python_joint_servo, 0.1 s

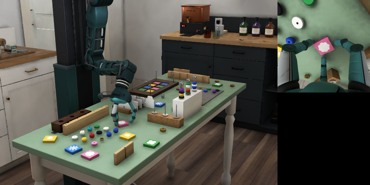R joints 8 -19 119 -38 -86 -110, 290 -95 26, 0 0 -100, -18 98 0, 69, tips 0 -43 153, 37 21 153, -37 21 153. Torso joints 768. Base. Camera 1330 -1225 644, -61 74 -30, 77 63 -2
arm.servo_j([0.135, -0.329, 2.071, -0.659, -1.493, -1.919])
arm.gripper.move(0.069)
arm.move_thumb(0.000, -0.043, 0.153)
arm.move_index(0.037, 0.021, 0.153)
arm.move_middle(-0.037, 0.021, 0.153)
torso.move(0.768)
base.move(0.000, 0.000, 0.000)

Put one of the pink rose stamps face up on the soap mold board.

arm.servo_j([0.138, -0.331, 2.053, -0.660, -1.475, -1.909])
arm.move_index(0.037, 0.022, 0.153)
arm.move_middle(-0.037, 0.022, 0.153)
